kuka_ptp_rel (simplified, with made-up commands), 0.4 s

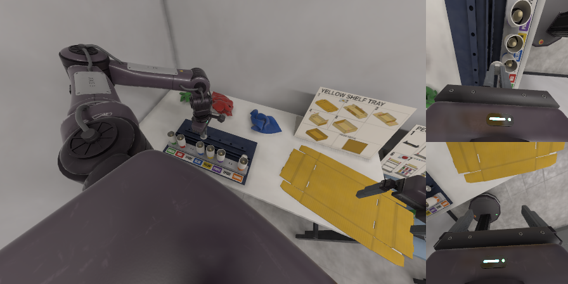R joints -47 133 50 112 -74 24 149, 452 -239 1140, 0 0 -100, 0 -100 0, 110. L joints 90 81 -108 114 -73 -7 53, 373 372 969, 0 0 -100, -93 -36 0, 11. Torso joints 844. Base. Head 44 57. Camera 106 49 1541, 39 38 -84, 69 -72 0

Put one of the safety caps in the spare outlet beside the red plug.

R: PTP_REL {A1 -0.21, A2 0.23, A3 -0.05, A4 -0.42, A5 0.09, A6 0.07, A7 -0.19}
L: PTP_REL {A1 -4.51, A2 9.47, A3 -2.24, A4 1.30, A5 6.04, A6 -2.98, A7 -9.22}
L: GRIP(0.0)
